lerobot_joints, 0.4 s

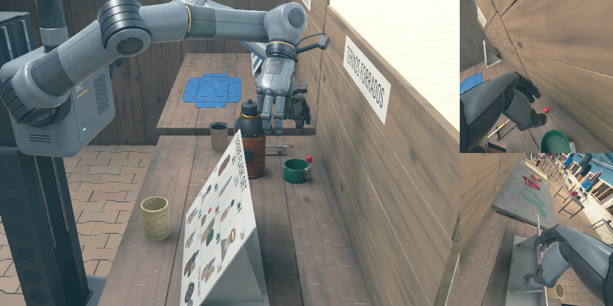R joints 125 31 -116 64 117 -108 144, 639 -141 348, 4 2 -100, -22 -97 -3, 64, tips 16 7 123, 27 87 125, 6 87 125, -13 41 66. L joints 111 49 -125 75 -99 70 -46, 688 263 167, 34 2 -94, -18 -98 -8, 35, tips 17 -21 124, 26 -73 125, 6 -73 124, -13 -40 67. Torso joints 585. Base. Camera 696 -1082 750, -16 88 -46, 98 17 -1
{"right_j1.pos": 124.7, "right_j2.pos": 31.4, "right_j3.pos": -115.9, "right_j4.pos": 64.3, "right_j5.pos": 117.4, "right_j6.pos": -107.8, "right_j7.pos": 143.8, "right_grip.pos": 67, "right_thumb_x.pos": 16.5, "right_thumb_y.pos": 6.5, "right_thumb_z.pos": 123.2, "right_index_x.pos": 27.2, "right_index_y.pos": 87.1, "right_index_z.pos": 124.5, "right_middle_x.pos": 5.6, "right_middle_y.pos": 87.1, "right_middle_z.pos": 124.6, "right_ring_x.pos": -13.1, "right_ring_y.pos": 40.5, "right_ring_z.pos": 66.2, "left_j1.pos": 111.3, "left_j2.pos": 48.8, "left_j3.pos": -125.3, "left_j4.pos": 75.1, "left_j5.pos": -99.0, "left_j6.pos": 69.6, "left_j7.pos": -45.6, "left_grip.pos": 37, "left_thumb_x.pos": 17.2, "left_thumb_y.pos": -21.2, "left_thumb_z.pos": 123.5, "left_index_x.pos": 25.9, "left_index_y.pos": -72.9, "left_index_z.pos": 124.5, "left_middle_x.pos": 5.6, "left_middle_y.pos": -72.9, "left_middle_z.pos": 124.3, "left_ring_x.pos": -13.1, "left_ring_y.pos": -40.2, "left_ring_z.pos": 66.7, "t1.pos": 585.5, "forward.pos": 0.0, "left.pos": 0.0, "turn_left.pos": 0.0}

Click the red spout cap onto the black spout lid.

{"right_j1.pos": 124.6, "right_j2.pos": 31.4, "right_j3.pos": -115.8, "right_j4.pos": 64.2, "right_j5.pos": 117.4, "right_j6.pos": -107.9, "right_j7.pos": 143.7, "right_grip.pos": 66, "right_thumb_x.pos": 16.4, "right_thumb_y.pos": 6.9, "right_thumb_z.pos": 123.2, "right_index_x.pos": 27.0, "right_index_y.pos": 87.1, "right_index_z.pos": 124.5, "right_middle_x.pos": 5.6, "right_middle_y.pos": 86.9, "right_middle_z.pos": 124.5, "right_ring_x.pos": -13.3, "right_ring_y.pos": 40.0, "right_ring_z.pos": 65.6, "left_j1.pos": 97.9, "left_j2.pos": 45.2, "left_j3.pos": -123.7, "left_j4.pos": 57.8, "left_j5.pos": -94.0, "left_j6.pos": 66.3, "left_j7.pos": -55.4, "left_grip.pos": 37, "left_thumb_x.pos": 17.2, "left_thumb_y.pos": -20.8, "left_thumb_z.pos": 123.5, "left_index_x.pos": 25.7, "left_index_y.pos": -73.2, "left_index_z.pos": 124.5, "left_middle_x.pos": 5.6, "left_middle_y.pos": -72.4, "left_middle_z.pos": 124.5, "left_ring_x.pos": -13.1, "left_ring_y.pos": -40.2, "left_ring_z.pos": 67.3, "t1.pos": 585.5, "forward.pos": 0.1, "left.pos": 0.0, "turn_left.pos": 0.0}
